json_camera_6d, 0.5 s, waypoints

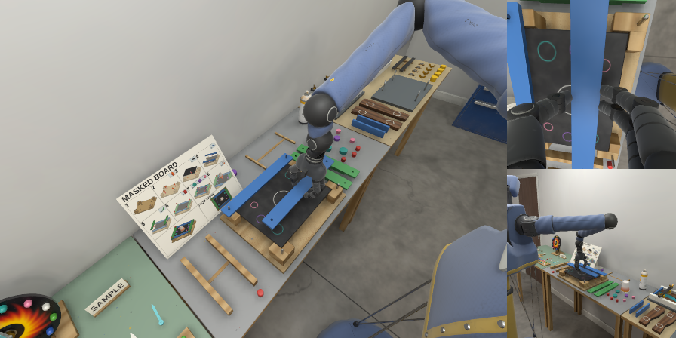R 196 75 927, -1 62 78, 74 53 -41, 44, tips 0 -44 176, 15 22 178, -15 22 178. Base. Camera 1773, -7 -67 -74
{"arm": {"position": [0.196, 0.075, 0.927], "rotation": [0.672, -0.577, 0.465, 0.741, 0.530, -0.413], "gripper": 0.044, "thumb": [0.000, -0.044, 0.176], "index": [0.015, 0.022, 0.178], "middle": [-0.015, 0.022, 0.178]}, "base": [0.000, 0.000, 0.000]}

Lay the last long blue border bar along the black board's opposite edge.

{"arm": {"position": [0.227, 0.149, 0.877], "rotation": [0.678, -0.573, 0.461, 0.735, 0.541, -0.409], "gripper": 0.029, "thumb": [0.000, -0.019, 0.170], "index": [0.015, 0.002, 0.171], "middle": [-0.015, 0.004, 0.171]}, "base": [0.000, 0.000, 0.000]}
